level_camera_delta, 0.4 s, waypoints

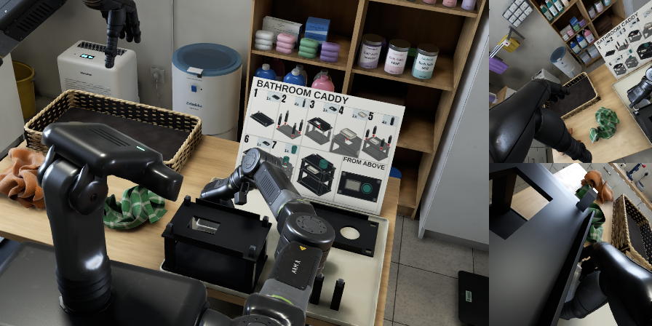R -15 967 1052, 0 100 0, -96 0 29, 52, tips 16 1 125, 15 92 125, 6 44 68, -10 40 61, -21 40 55. L -203 472 985, 0 100 0, -23 0 -97, 96, tips 15 12 123, 21 -106 124, 4 -106 125, -13 -107 122, -28 -104 102. Base. Camera 996, 4 59 80, 100 -6 0

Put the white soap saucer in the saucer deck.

R500470500500500500485t500518501i501481500m501500496r500501496l500501497 L500500500 B500500500
